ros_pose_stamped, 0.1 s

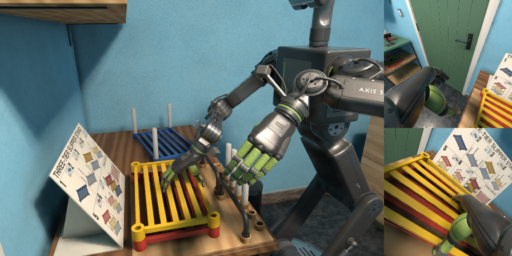R 521 26 67, 1 0 -100, 100 -1 1, 96, tips 17 -20 118, 21 116 118, 3 113 121, -13 115 116, -28 103 103. L 466 352 319, 43 -37 -82, -64 -77 0, 76, tips 15 -1 125, 21 -92 125, 4 -92 126, -13 -92 122, -27 -94 107. Base. Camera 688 843 591, -23 -91 -34, -97 24 -2
right_pose: {position: {x: 0.5211, y: 0.0259, z: 0.0667}, orientation: {x: 0.711, y: 0.703, z: 0.002, w: 0.003}}
right_gripper: {position: 0.0960}
right_thumb: {thumb_x: 0.0169, thumb_y: -0.0200, thumb_z: 0.1183}
right_index: {index_x: 0.0209, index_y: 0.1162, index_z: 0.1180}
right_middle: {middle_x: 0.0033, middle_y: 0.1128, middle_z: 0.1214}
right_ring: {ring_x: -0.0125, ring_y: 0.1148, ring_z: 0.1164}
right_little: {little_x: -0.0275, little_y: 0.1026, little_z: 0.1031}
left_pose: {position: {x: 0.4657, y: 0.3519, z: 0.3188}, orientation: {x: 0.898, y: -0.326, z: 0.278, w: 0.103}}
left_gripper: {position: 0.0761}
left_thumb: {thumb_x: 0.0147, thumb_y: -0.0010, thumb_z: 0.1246}
left_index: {index_x: 0.0210, index_y: -0.0922, index_z: 0.1253}
left_middle: {middle_x: 0.0037, middle_y: -0.0919, middle_z: 0.1256}
left_ring: {ring_x: -0.0129, ring_y: -0.0923, ring_z: 0.1218}
left_little: {little_x: -0.0274, little_y: -0.0941, little_z: 0.1073}
base: {forward: 0.0000, left: 0.0000, turn_left: 0.000}

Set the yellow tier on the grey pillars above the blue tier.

right_pose: {position: {x: 0.5221, y: 0.0178, z: 0.0994}, orientation: {x: 0.712, y: 0.702, z: 0.002, w: 0.005}}
right_thumb: {thumb_x: 0.0157, thumb_y: 0.0214, thumb_z: 0.1252}
right_index: {index_x: 0.0202, index_y: 0.0883, index_z: 0.1258}
right_middle: {middle_x: 0.0037, middle_y: 0.0983, middle_z: 0.1238}
right_ring: {ring_x: -0.0122, ring_y: 0.1095, ring_z: 0.1180}
right_little: {little_x: -0.0283, little_y: 0.1056, little_z: 0.1009}
left_pose: {position: {x: 0.4652, y: 0.3517, z: 0.3193}, orientation: {x: 0.898, y: -0.326, z: 0.278, w: 0.103}}
left_gripper: {position: 0.0760}
left_thumb: {thumb_x: 0.0154, thumb_y: -0.0016, thumb_z: 0.1244}
left_index: {index_x: 0.0209, index_y: -0.0924, index_z: 0.1253}
left_middle: {middle_x: 0.0037, middle_y: -0.0921, middle_z: 0.1256}
left_ring: {ring_x: -0.0128, ring_y: -0.0924, ring_z: 0.1218}
left_little: {little_x: -0.0272, little_y: -0.0943, little_z: 0.1078}
base: {forward: 0.0001, left: -0.0001, turn_left: 0.000}
